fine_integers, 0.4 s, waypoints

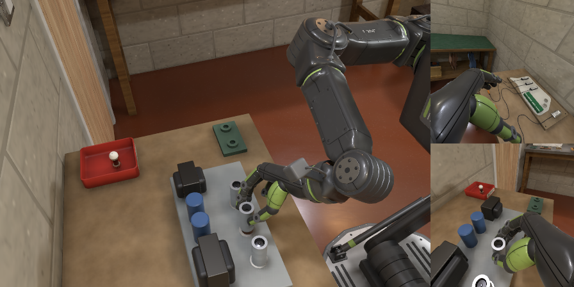R 540 40 110, 59 4 -81, 7 -100 1, 19, tips 15 29 124, 24 63 126, 7 63 125, -10 42 56, -22 42 51. L 364 350 312, 76 -9 -64, -18 -98 -7, 96, tips 15 12 123, 21 -106 124, 4 -106 125, -13 -107 122, -28 -104 102. Base. Camera 680 430 686, -16 -70 -70, -96 28 -6
53993,4003,11009,-29677,-1051,-9727,1877,1523,2898,12439,2423,6279,12554,661,6273,12535,-1041,4232,5602,-2211,4150,5075,36386,34985,31179,28157,-3000,13276,9600,1500,1199,12308,2111,-10565,12424,400,-10619,12530,-1257,-10691,12154,-2816,-10436,10223,0,0,0

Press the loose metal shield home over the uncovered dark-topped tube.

53882,4023,9732,-29683,-1067,-9722,374,1678,4596,11858,2186,5322,12266,582,5392,12166,-1061,4253,5586,-2176,4148,5062,36331,35045,31191,28156,-3007,13303,9600,1499,1195,12310,2111,-10563,12425,400,-10616,12531,-1257,-10692,12154,-2816,-10435,10223,-43,-41,-1
